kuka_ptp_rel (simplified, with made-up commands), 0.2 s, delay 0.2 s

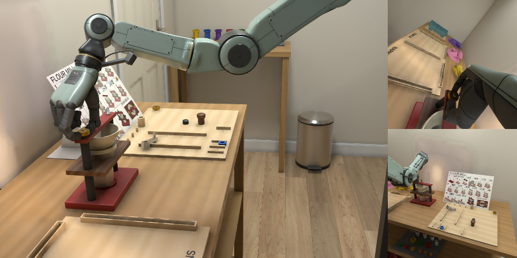R joints -53 48 59 31 -86 -55, 420 638 189, 0 0 -100, -37 93 0, 10, tips 23 34 128, 24 75 130, 8 52 86, -13 48 77. Torso joints 741. Base. Camera -524 1048 582, 73 -58 -36, -63 -77 -3

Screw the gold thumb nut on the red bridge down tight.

PTP_REL {A1 -0.68, A2 -2.34, A3 4.59, A4 -3.36, A5 1.60, A6 7.88}
GRIP(0.0)
SET_thumb({thumb_x -0.1, thumb_y 1.6, thumb_z -0.4})
SET_index({index_x -0.1, index_y -1.7, index_z -0.3})
SET_middle({middle_x 0.0, middle_y 0.0, middle_z -2.4})
SET_ring({ring_x 0.0, ring_y 0.5, ring_z -1.8})
